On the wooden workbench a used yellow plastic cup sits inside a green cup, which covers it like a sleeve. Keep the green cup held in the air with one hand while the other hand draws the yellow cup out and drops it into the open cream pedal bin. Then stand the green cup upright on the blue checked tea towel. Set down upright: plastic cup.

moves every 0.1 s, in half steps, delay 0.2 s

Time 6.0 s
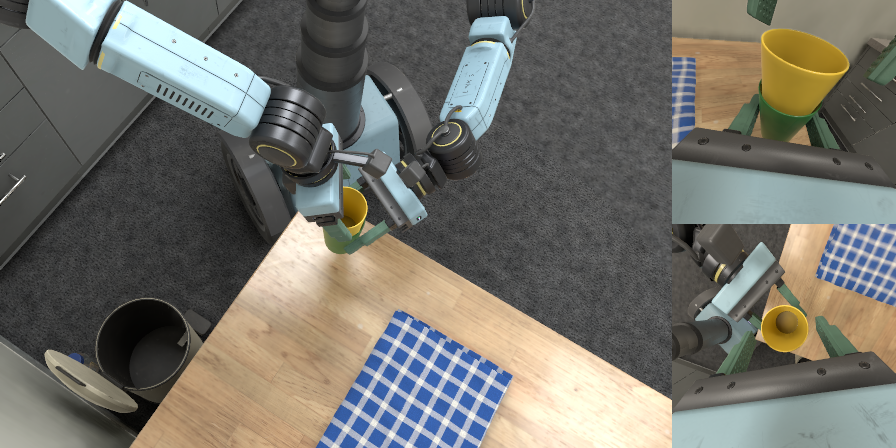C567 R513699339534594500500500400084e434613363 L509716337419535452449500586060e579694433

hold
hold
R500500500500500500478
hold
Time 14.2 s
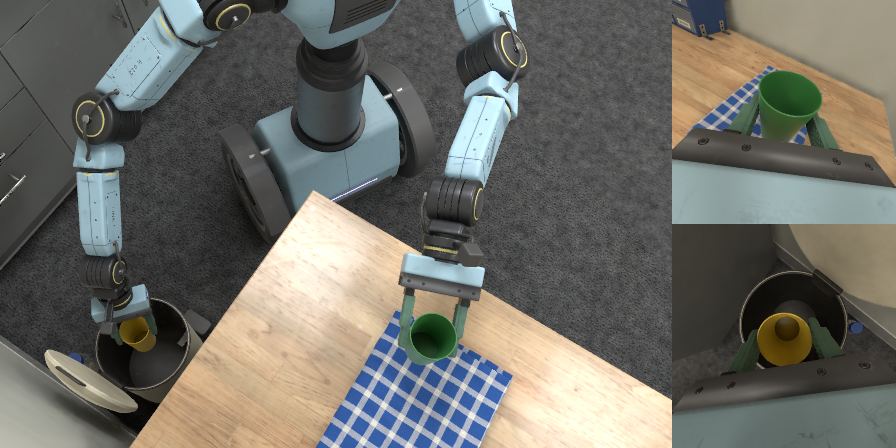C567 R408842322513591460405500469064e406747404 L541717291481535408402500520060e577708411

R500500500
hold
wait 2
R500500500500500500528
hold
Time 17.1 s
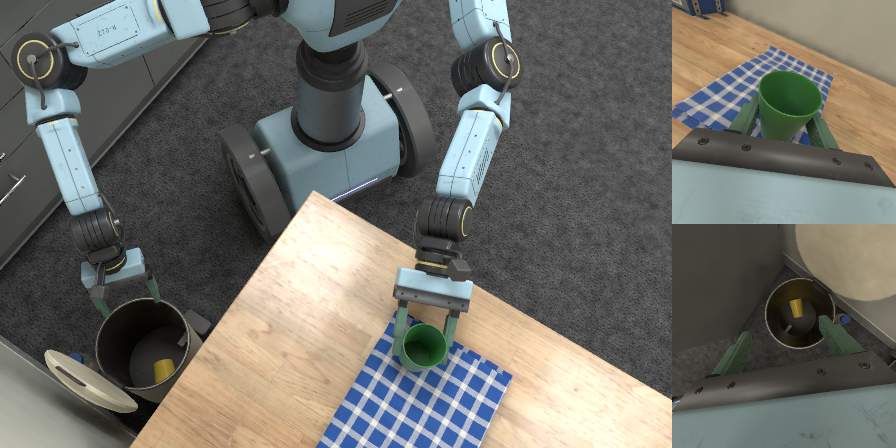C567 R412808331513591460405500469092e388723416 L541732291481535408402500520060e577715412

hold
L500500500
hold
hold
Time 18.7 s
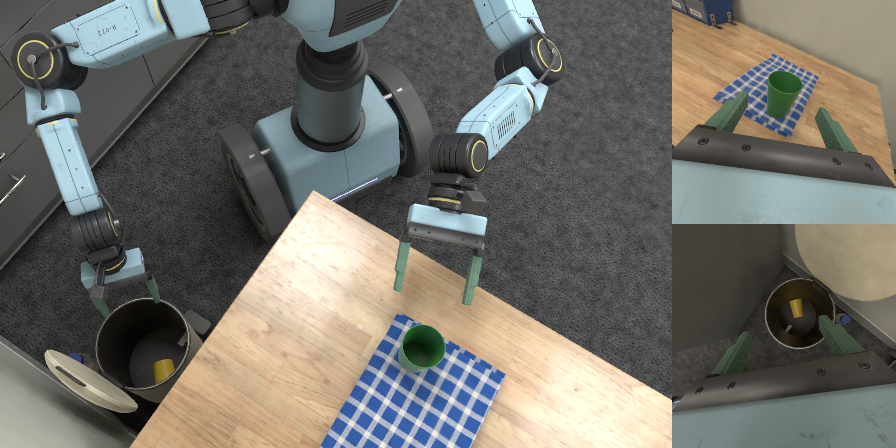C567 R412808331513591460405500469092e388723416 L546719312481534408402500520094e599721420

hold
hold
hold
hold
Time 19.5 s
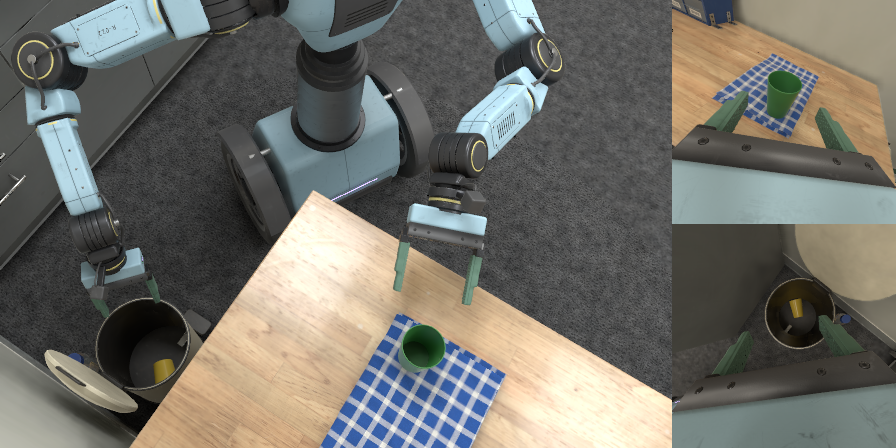C567 R412808331513591460405500469092e388723416 L545719312481534408402500520094e599721420

done
